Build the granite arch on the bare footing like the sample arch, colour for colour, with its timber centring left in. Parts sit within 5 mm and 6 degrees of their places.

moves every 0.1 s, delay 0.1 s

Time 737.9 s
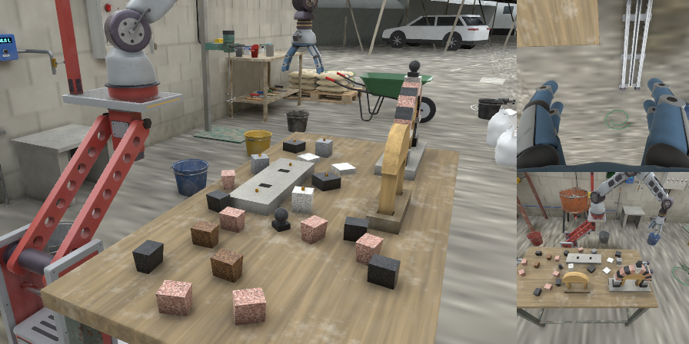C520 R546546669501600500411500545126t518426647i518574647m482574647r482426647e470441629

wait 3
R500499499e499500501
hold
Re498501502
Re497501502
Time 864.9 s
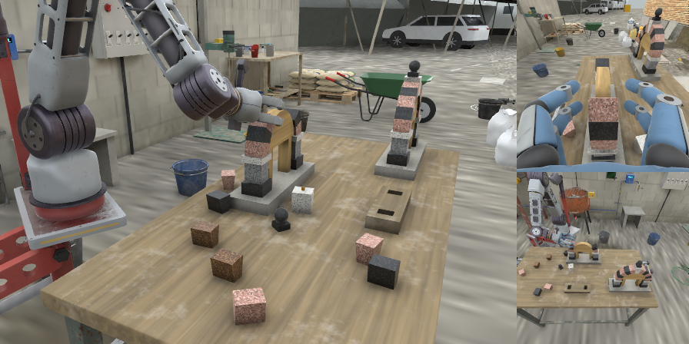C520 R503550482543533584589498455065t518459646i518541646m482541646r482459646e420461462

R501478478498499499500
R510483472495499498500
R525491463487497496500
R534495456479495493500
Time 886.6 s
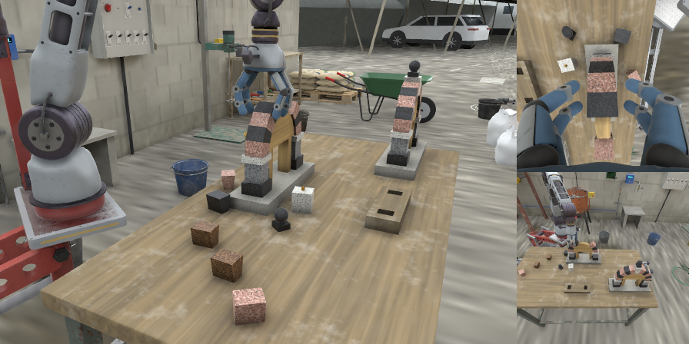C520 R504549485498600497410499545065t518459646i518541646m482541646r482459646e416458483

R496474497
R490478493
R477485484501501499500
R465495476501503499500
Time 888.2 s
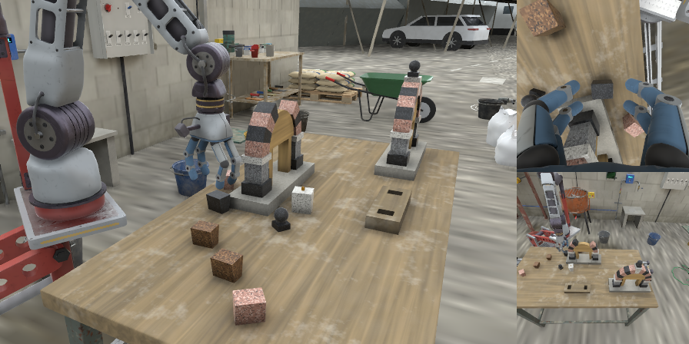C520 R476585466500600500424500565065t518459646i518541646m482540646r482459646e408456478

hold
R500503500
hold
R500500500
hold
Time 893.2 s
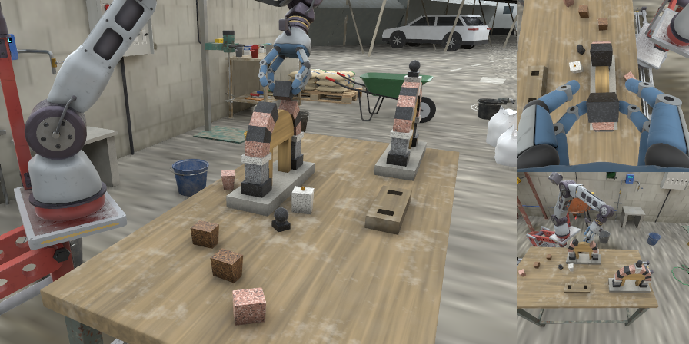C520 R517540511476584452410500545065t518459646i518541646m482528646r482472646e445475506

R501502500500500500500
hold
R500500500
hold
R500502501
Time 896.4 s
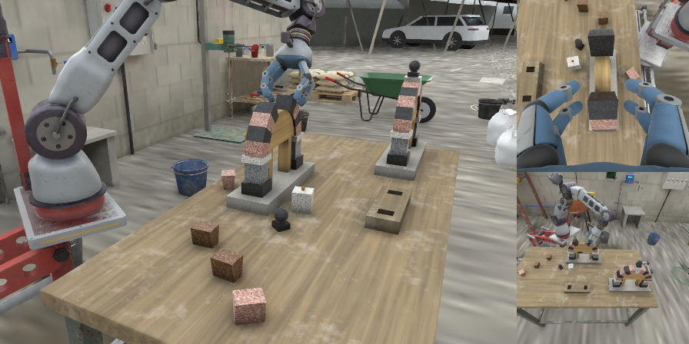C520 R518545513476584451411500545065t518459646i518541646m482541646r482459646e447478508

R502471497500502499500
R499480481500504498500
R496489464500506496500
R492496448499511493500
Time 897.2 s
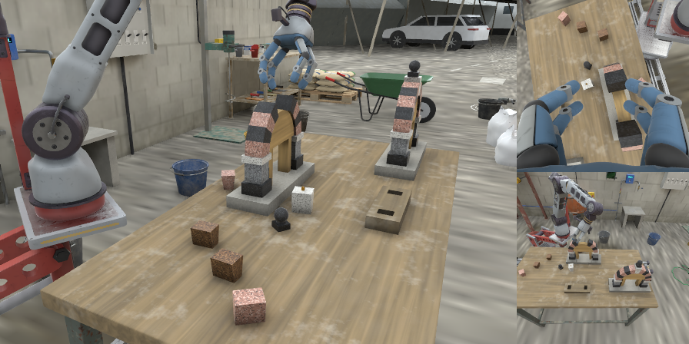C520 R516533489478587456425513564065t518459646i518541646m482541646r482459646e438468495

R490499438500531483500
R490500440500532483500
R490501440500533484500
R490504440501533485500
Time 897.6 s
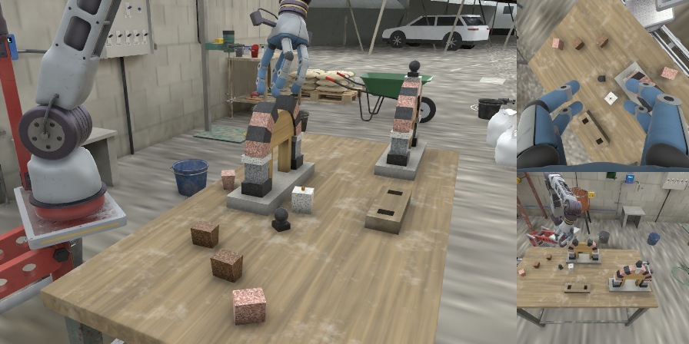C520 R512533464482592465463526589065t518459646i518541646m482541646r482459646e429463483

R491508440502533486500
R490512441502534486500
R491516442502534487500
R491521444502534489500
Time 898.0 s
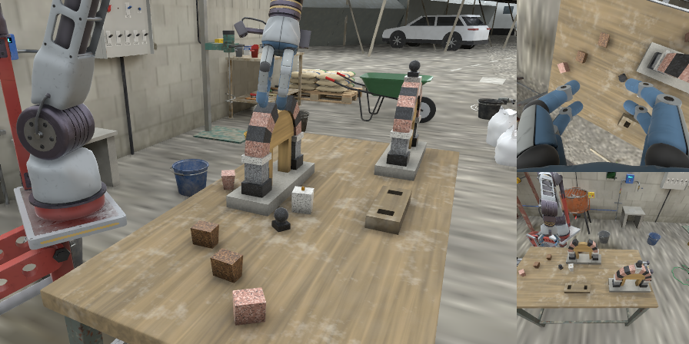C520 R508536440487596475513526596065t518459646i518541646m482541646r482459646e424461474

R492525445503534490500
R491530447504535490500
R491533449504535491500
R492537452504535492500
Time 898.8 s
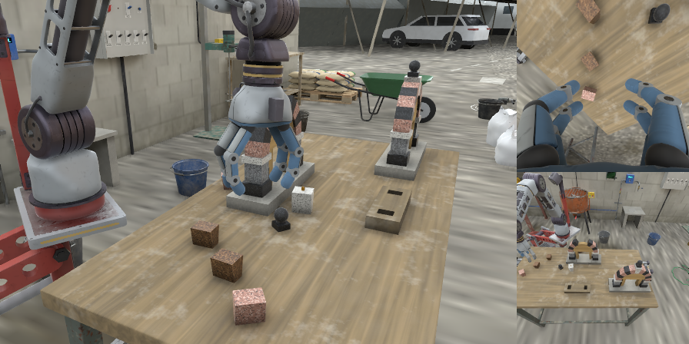C520 R501562399497600495590505543065t518459646i518541646m482541646r482459646e429468452

R494547461503517498500
R494542469502511498500
R496535478
R498524488500502499500
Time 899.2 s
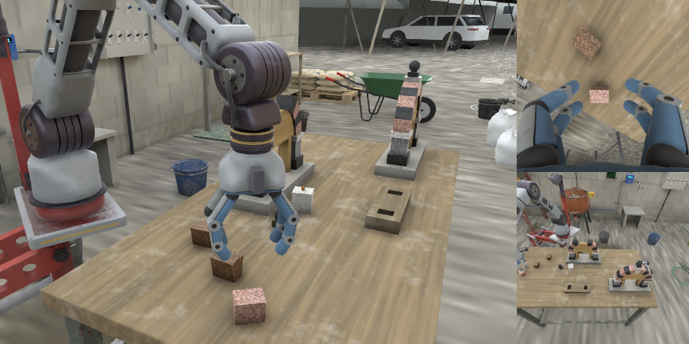C520 R499581383499600500598501518065t518459646i518541646m482541646r482459646e435476439

R500515494
R500506498
hold
hold
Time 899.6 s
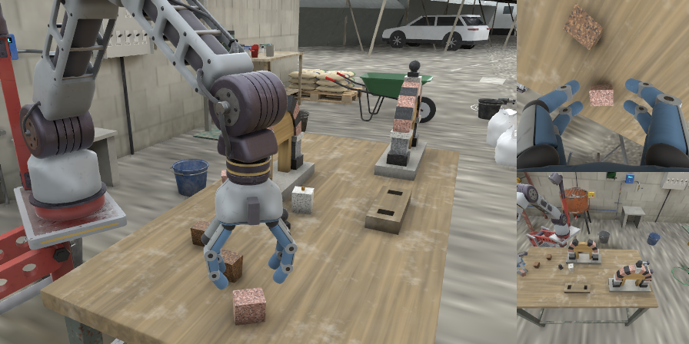C520 R498588380500600501599500516065t518459646i518541646m482541646r482459646e437479435

hold
R499506500
R498512500499499500500
R498518499
R499518500
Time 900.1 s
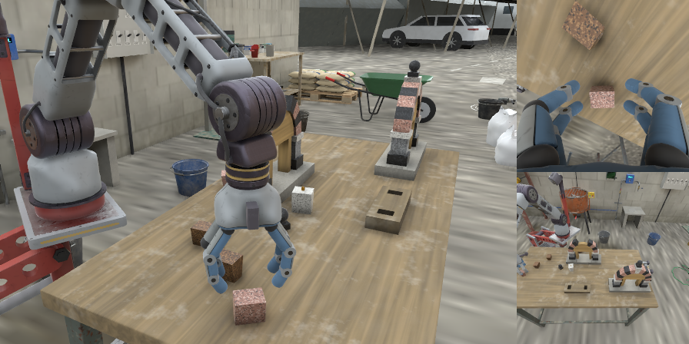C520 R498590379500600500599500517065t518459646i518541646m482541646r482459646e437480434

R499518499
R499515500
R500511500
R500507500
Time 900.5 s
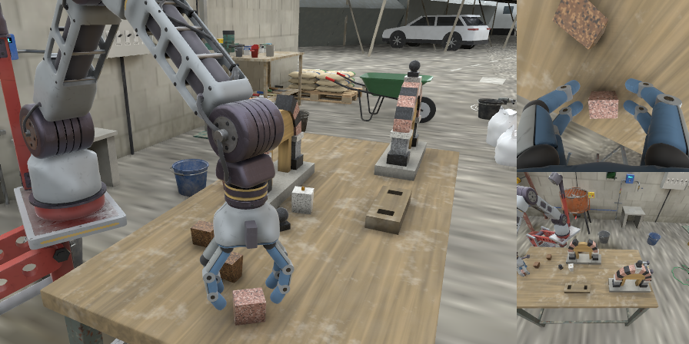C520 R497597379500600500598500517065t518459646i518541646m482541646r482459646e439482433

R500504500
hold
hold
hold
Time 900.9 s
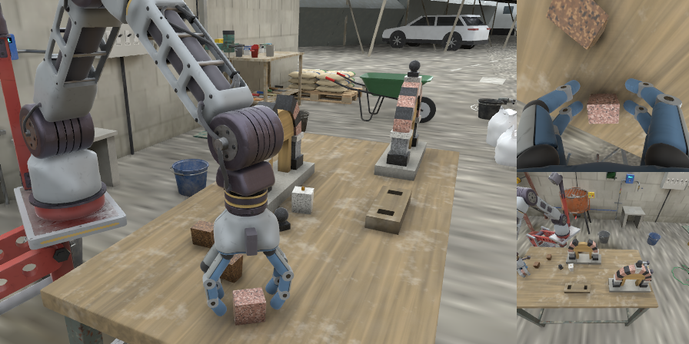C520 R497599379500600500598500517065t518459646i518541646m482541646r482459646e439483432

Rm500488501r500512501
Rm500487500r500513500
Rm500482497r500518497
Rm500483496r500517496
Rm500483495r500517495
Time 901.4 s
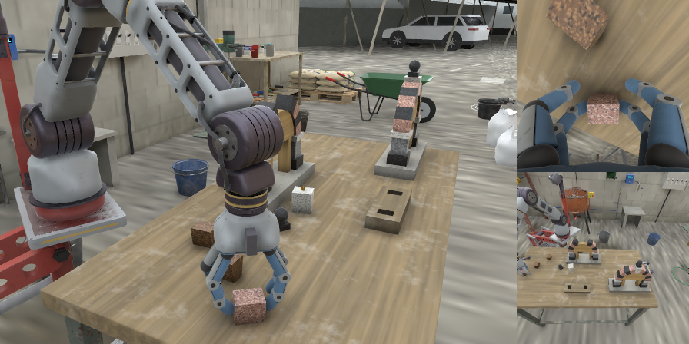C520 R497599379500600500598500517065t518459646i518541646m482529646r482472646e439483432

Rm500483495r500517495
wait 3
R500495500
R500489502
R501477506
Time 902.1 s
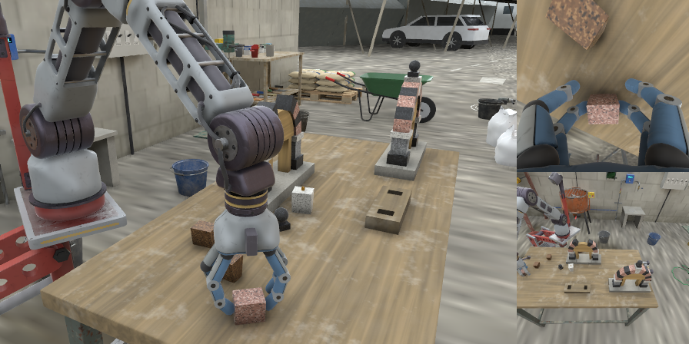C520 R497599379500600500598500517066t518459646i518541646m482528646r482472646e439483432

R502466512
R503452520500501500500
R504444528501503500500
R504440533502505499500
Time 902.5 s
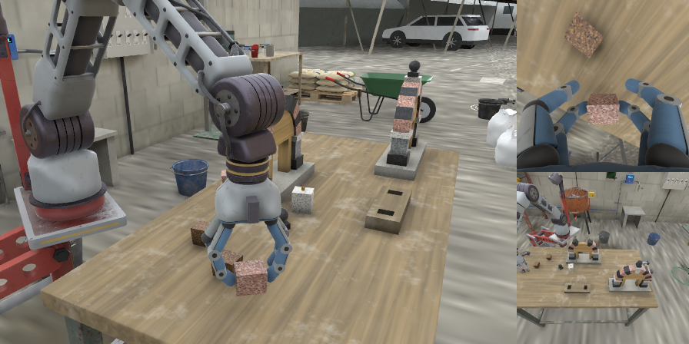C520 R498586384500600500599500517066t518459646i518541646m482528645r482472646e435477438

R505442536503506499500
R505444538504508499500
R506446541504510499500
R506448544505510498500
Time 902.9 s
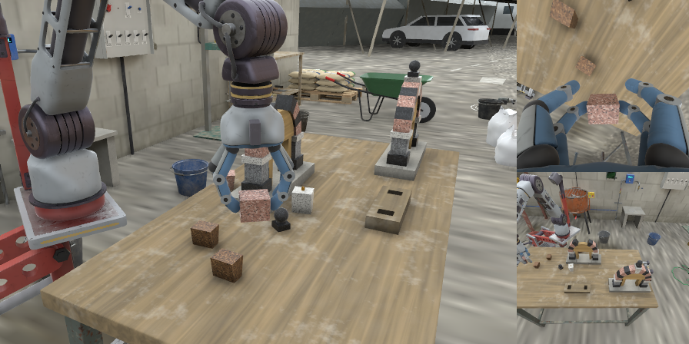C520 R500563398502600503600498509065t518459646i518541646m482528645r482472646e428467450

R506451548505510498500
R507456552505511499500
R508461556505511499500
R509468559506510499500
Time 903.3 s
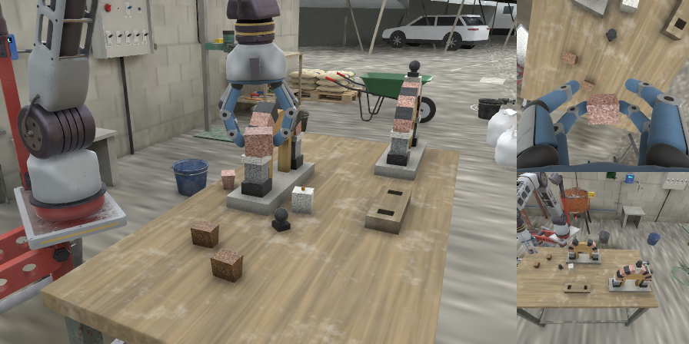C520 R502543418505600508600495494065t518459646i518541646m482528645r482472646e420461460

R508474562506510500500
R508481564506511500500
R509485566505511500500
R509489566505510499500
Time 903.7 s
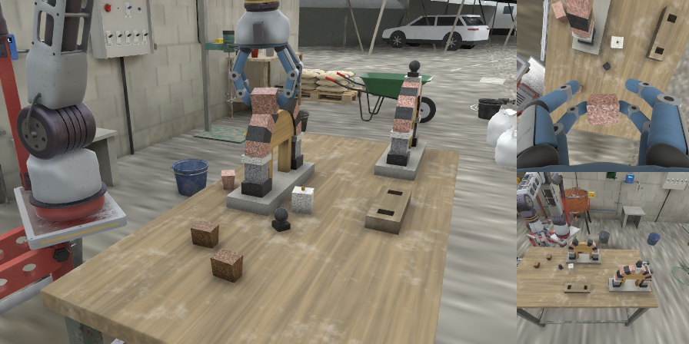C520 R506532443507599515598496479065t518459646i518541646m482528645r482472646e415458469

R510494567506510500500
R509497567506510500500
R509501568505509500500
R508504567504507500500
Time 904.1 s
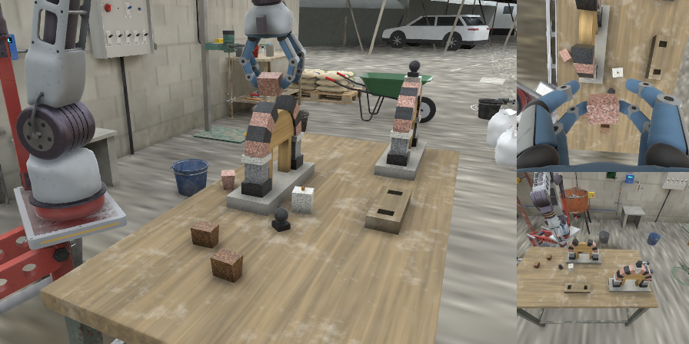C520 R510529470510597521593498465065t518459646i518541646m482528645r482472646e412457476

R508509565504506500500
R507513555503504500500
R505516543502503499500
R502519525
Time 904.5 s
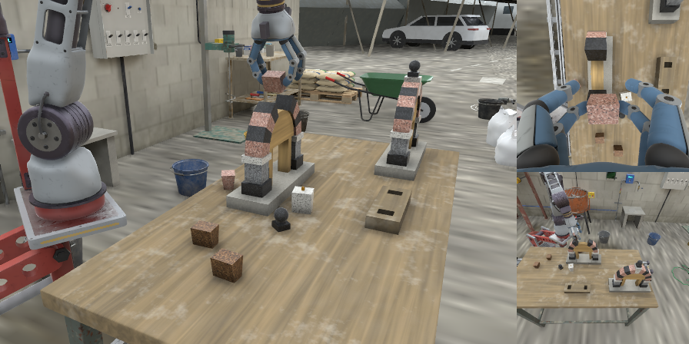C520 R513532496512596524590500456065t518459646i518541646m482528645r482472646e412457481

R499518510501500500500
R498513500
R499508498
hold
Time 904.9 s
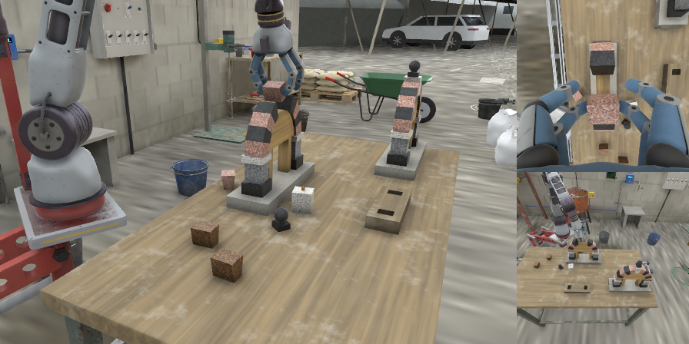C520 R513539502512596525590500456065t518459646i518541646m482528645r482472646e414457483

hold
hold
R499503498
R498507497
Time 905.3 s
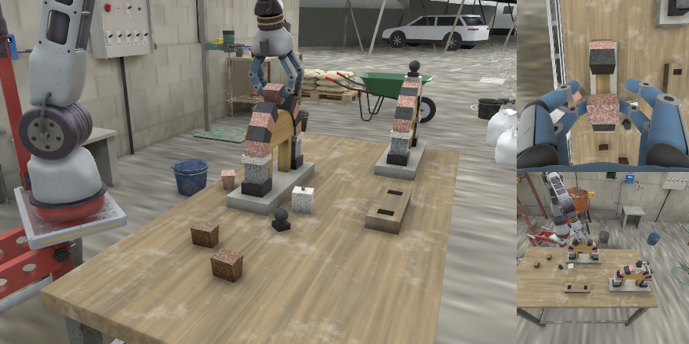C520 R513539502512596525590500456065t518459646i518541646m482528645r482472646e414457483

R497510496
R497510496
R498509496
R498507496
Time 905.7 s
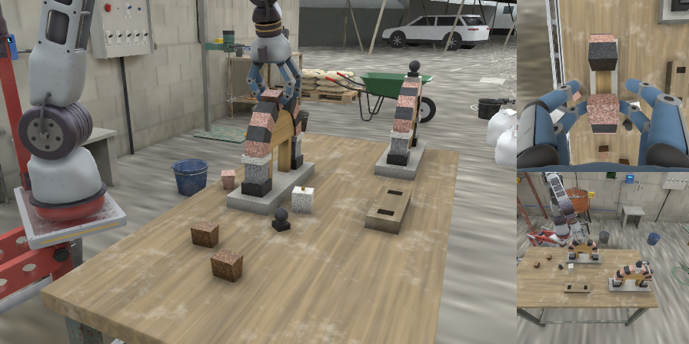C520 R512544500512596525590500456065t518459646i518541646m482528645r482472646e414457482

R498506497
R498505497
R500504498
R500502498
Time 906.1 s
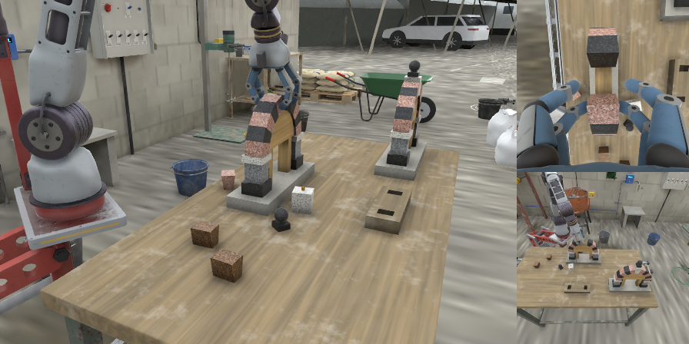C520 R512546499512596525590500456065t518459646i518541646m482528645r482472646e414457482

hold
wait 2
Rm500514500r500486500
Rm500515500r500485500
Rm500516501r500483501
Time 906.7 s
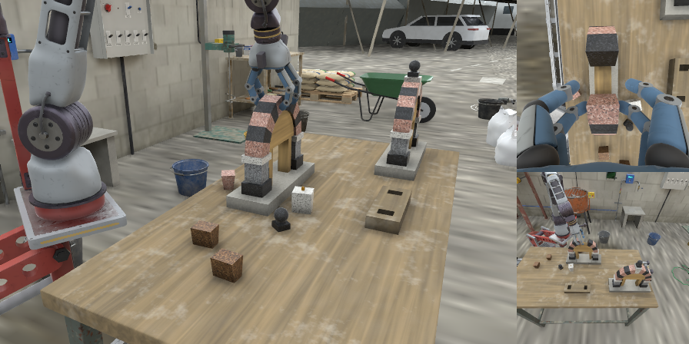C520 R512546499512596525590500456065t518459646i518541646m482531645r482469646e414457482

Rm500512500r500488500
Rm500503500r500497500
Rm500498500r500502500
Rr500504500
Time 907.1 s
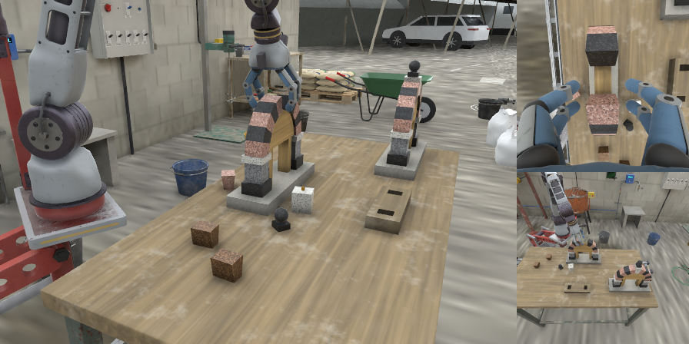C520 R512546499512596525590500456065t518459646i518541646m482545646r482455646e414457482

hold
hold
R500497500m500498500r500502500
R499491499
R499482498
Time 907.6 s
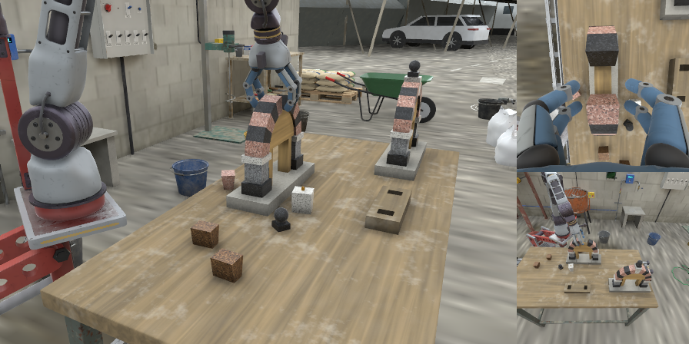C520 R512546499512596525590500456065t518459646i518541646m482541646r482459646e414457482

R497475497
R492471498500498499500
R484470500499495499500
R472473504496486497500
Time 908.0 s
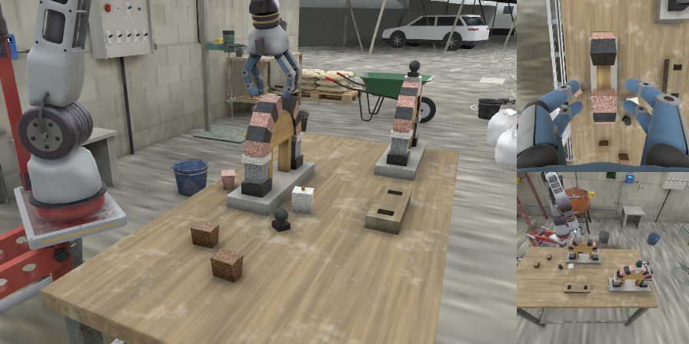C520 R510537498513596525590500456065t518459646i518541646m482540646r482460646e410456482

R463481507494478496500
R461494508493472495500
R467508507493469496500
R474520505493467496500
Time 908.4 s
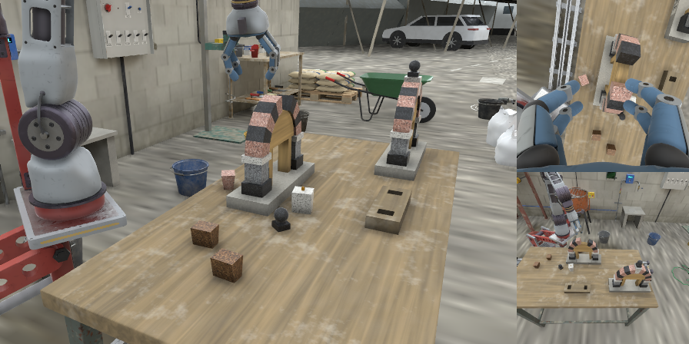C520 R497529500512597522598492482065t518459646i518541646m482540646r482460646e396454482

R480528504493465496500
R484533503493464497500
R486535504493463497500
R488537503493462497500
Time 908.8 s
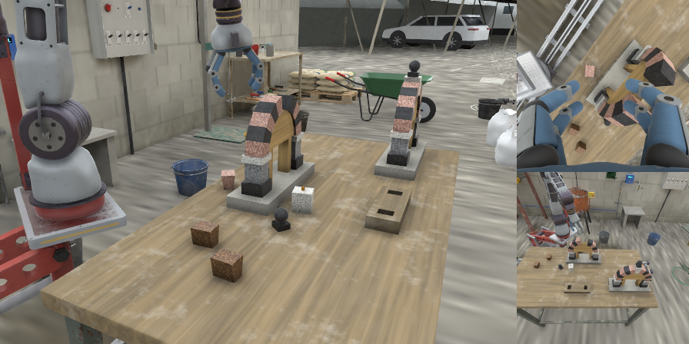C520 R488539502508598516594487530065t518459646i518541646m482540646r482460646e392453482

R489537503493462497500
R490537502493462498500
R490537502494462499500
R491538502494461500500
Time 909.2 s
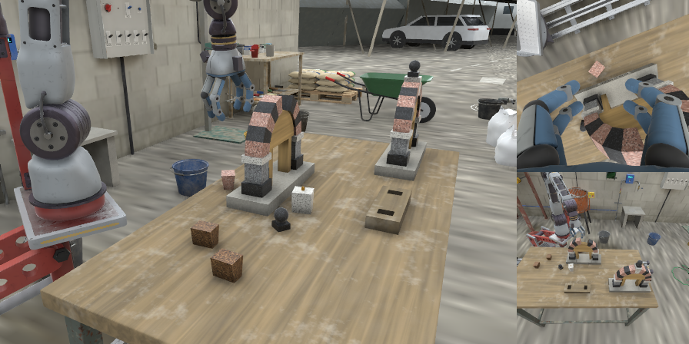C520 R483554503505599510566489575065t518459646i518541646m482540646r482460646e395453483

R492539502494462500500
R492542502495463500500
R492544501496467501500
R493542501497475501500
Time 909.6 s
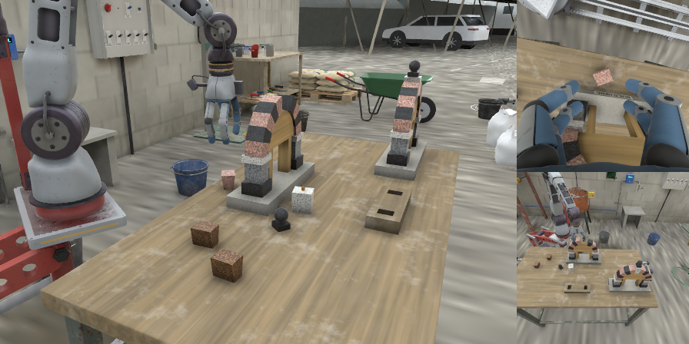C520 R480571503502600503518497598065t518459646i518541646m482540646r482460646e402455485

R494537501498484501500
R496527501499492500500
R498518501
hold
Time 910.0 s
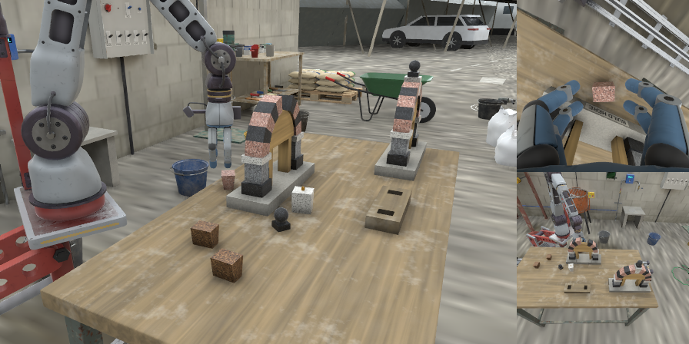C520 R477586504500600500492500600065t518459646i518541646m482540646r482460646e412457488

R500503500500500500500
hold
hold
R500506500
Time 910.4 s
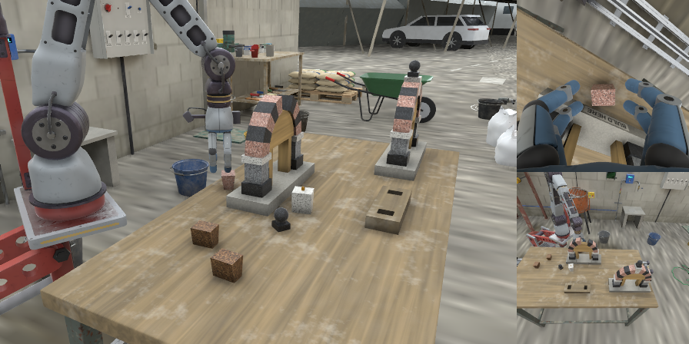C520 R477588504500600500492500600065t518459646i518541646m482540646r482460646e413457489

R500512501
R500517501
R500518501
R500517501
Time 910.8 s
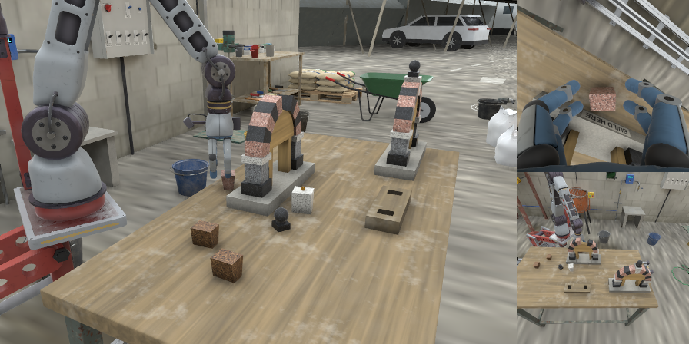C520 R477593504500600500492500600065t518459646i518541646m482540646r482460646e416458489

R500515501
R500511500
R500508500
hold
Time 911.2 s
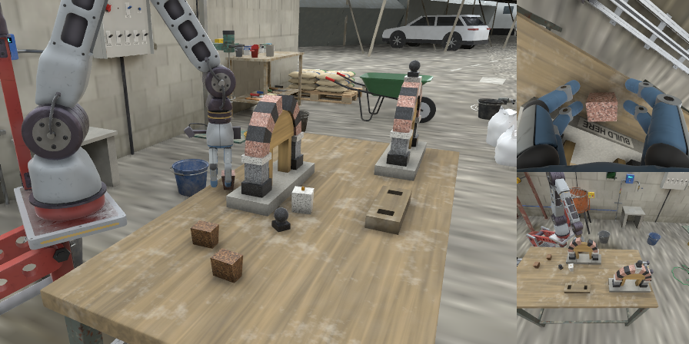C520 R477598504500600500492500600065t518459646i518541646m482540646r482460646e422460491

hold
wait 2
Rm500491500r500509500
Rm500491502r500509502
Rm500482497r500518497
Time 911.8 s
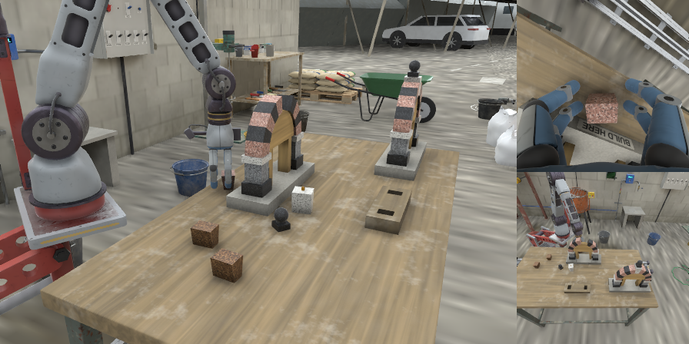C520 R477599504500600500492500600065t518459646i518541646m482539646r482461646e422460491

Rm500483496r500517496
Rm500483495r500517495
Rm500483495r500517495
hold
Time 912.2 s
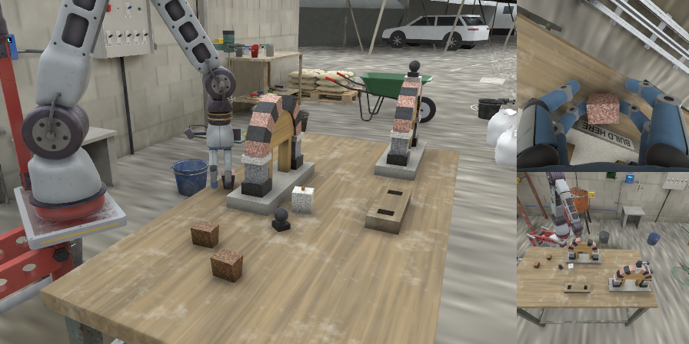C520 R477599504500600500492500600066t518459646i518541646m482528645r482472645e422460491

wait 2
R500495500
R501489501
R502476505
R504463510500499500500
R507449517499496500500
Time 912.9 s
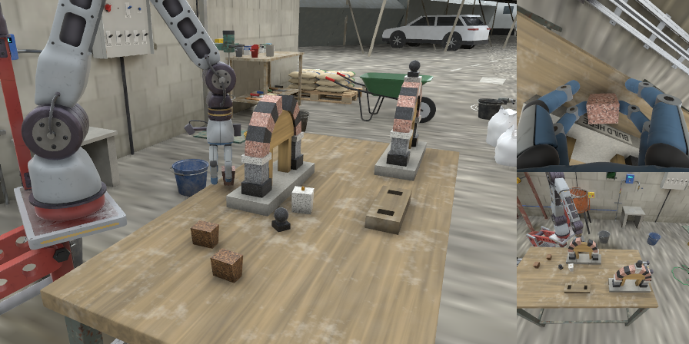C520 R478595505500600500492500600066t518459646i518541646m482528645r482472645e419459490

R510442523498492501500
R511439526497487502500
R511439526496483503500
R512439526496480504500
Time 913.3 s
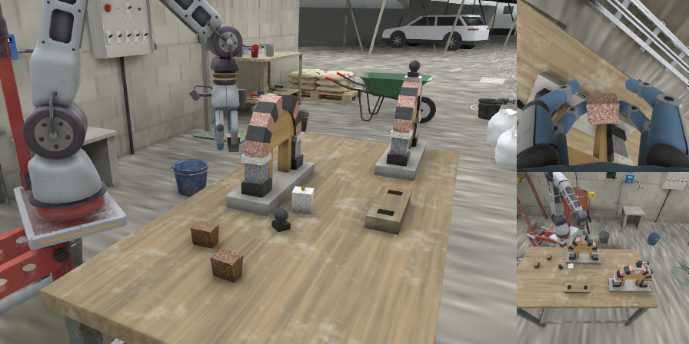C520 R481572513499600497482502598066t518459646i518541646m482528645r482472645e408456490

R513439527495478504500
R514439527495478505500
R515440527496478505500
R519442524496479506500
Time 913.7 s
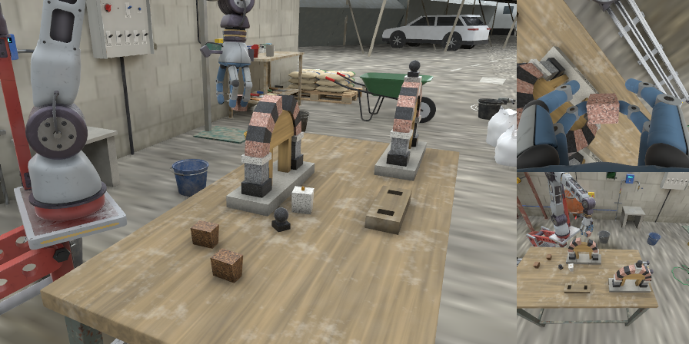C520 R486547524496599490454507588066t518459646i518541646m482528645r482472645e407456492

R521447521497480506500
R525460513497483506500
R526473502498485504500
R527490487498487504500
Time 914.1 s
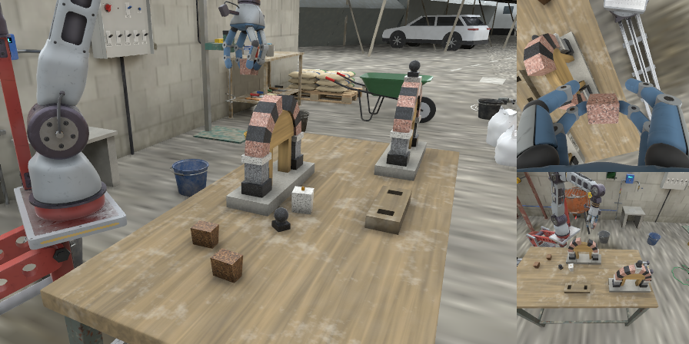C520 R493526532492598483431506572065t518459646i518541646m482528645r482472645e415459498

R525502473498487504500
R525515459498486505500
R523520449498485505500
R521525447498487505500
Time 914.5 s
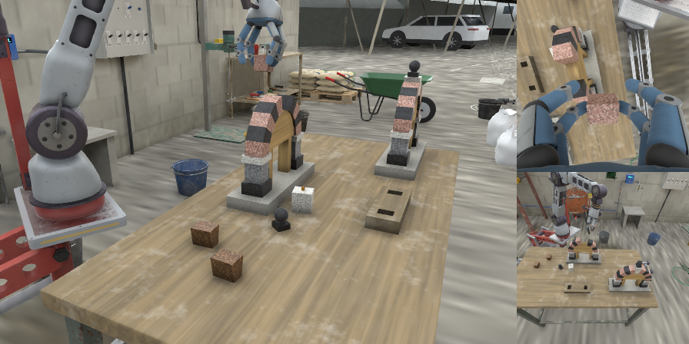C520 R504526522489597479418503557065t518459646i518541646m482528645r482472645e424462499

R518526453498491503500
R513524468499495502500
R509518483
R505512494
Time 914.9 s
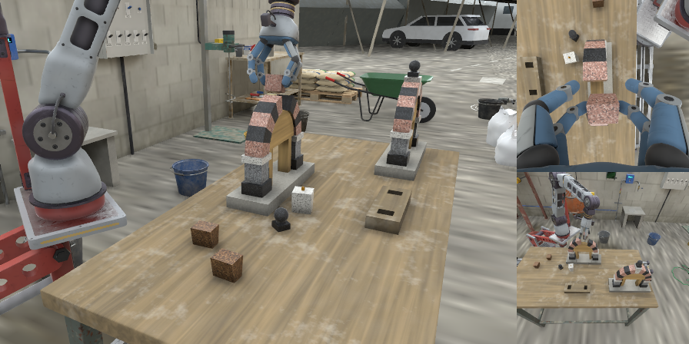C520 R511536504487596475411500545065t518459646i518541646m482528645r482472645e429463494

R503508499
hold
hold
hold
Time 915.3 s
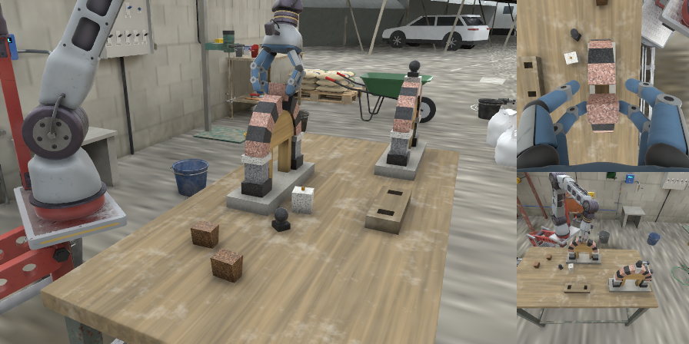C520 R513540502487596475411500545065t518459646i518541646m482528645r482472645e431464494

hold
R501504501
R502508502
R502510503
R502510504501500499500
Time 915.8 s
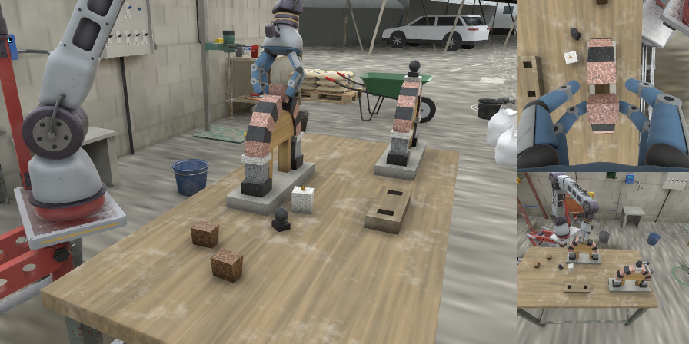C520 R513541503487596475411500545065t518459646i518541646m482528645r482472645e431465494

R502509504
R502508503
R502506503
R502505503
